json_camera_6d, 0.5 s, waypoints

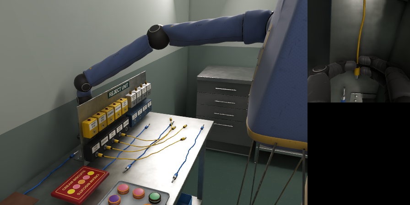R -328 232 1378, 8 95 30, 95 2 -30, 6, tips 0 -17 157, 15 8 160, -15 14 160. Base. Camera 689, -2 -94 -35
{"arm": {"position": [-0.328, 0.232, 1.378], "rotation": [0.292, -0.309, 0.905, 0.953, 0.017, -0.302], "gripper": 0.006, "thumb": [0.000, -0.017, 0.157], "index": [0.015, 0.008, 0.160], "middle": [-0.015, 0.014, 0.160]}, "base": [0.000, 0.000, 0.000]}

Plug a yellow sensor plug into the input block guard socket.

{"arm": {"position": [-0.327, 0.234, 1.379], "rotation": [0.292, -0.309, 0.905, 0.953, 0.014, -0.303], "gripper": 0.000, "thumb": [0.000, -0.013, 0.157], "index": [0.015, 0.004, 0.158], "middle": [-0.015, 0.010, 0.158]}, "base": [0.000, 0.000, -0.001]}
